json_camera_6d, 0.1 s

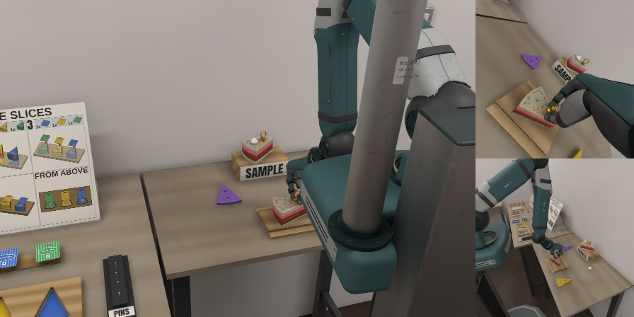R 148 96 1235, -2 86 51, -42 -47 77, 3, tips 13 33 124, 17 58 125, 6 44 73. Base. Camera 785, 2 -86 -51
{"arm": {"position": [0.148, 0.096, 1.235], "rotation": [-0.907, 0.197, -0.372, -0.420, -0.474, 0.774], "gripper": 0.003, "thumb": [0.013, 0.033, 0.124], "index": [0.017, 0.058, 0.125], "middle": [0.006, 0.044, 0.073]}, "base": [0.000, 0.000, 0.000]}

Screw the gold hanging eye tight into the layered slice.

{"arm": {"position": [0.148, 0.096, 1.235], "rotation": [-0.907, 0.197, -0.371, -0.419, -0.474, 0.774], "gripper": 0.000, "thumb": [0.016, 0.033, 0.124], "index": [0.015, 0.059, 0.125], "middle": [0.006, 0.044, 0.072]}, "base": [0.000, 0.000, 0.000]}
